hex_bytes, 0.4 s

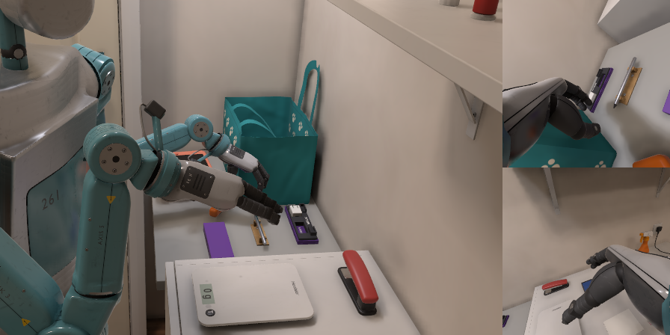R 12 432 750, 39 65 65, 87 -4 -48, 96, tips 15 -12 123, 21 106 124, 4 106 125. L 44 740 1362, 23 95 22, -96 18 23, 39, tips 15 -20 124, 24 -74 126, 6 -73 125. Base. Camera 1530, 3 44 90, 100 -7 0

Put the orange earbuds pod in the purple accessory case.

800800800800800800000800800800800800800800800800869BA07AD7B18B1A3E9A8800800800800800800800800800800800800
